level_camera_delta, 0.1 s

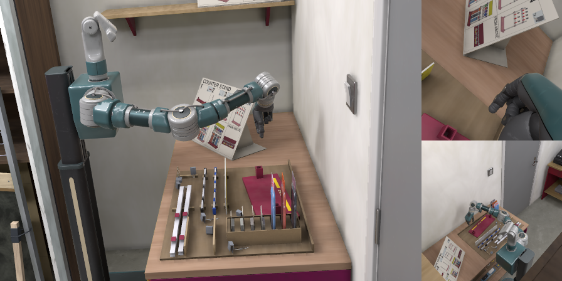R 131 699 1847, 1 100 -9, -10 9 99, 26, tips 15 18 124, 15 75 125, 6 43 74, -10 40 66, -21 39 60. Base. Camera 903, -3 36 93, 100 8 0

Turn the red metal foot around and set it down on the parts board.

R501501500500500499501t500500500i500500500m500500500r500500500l501499500 B500500500
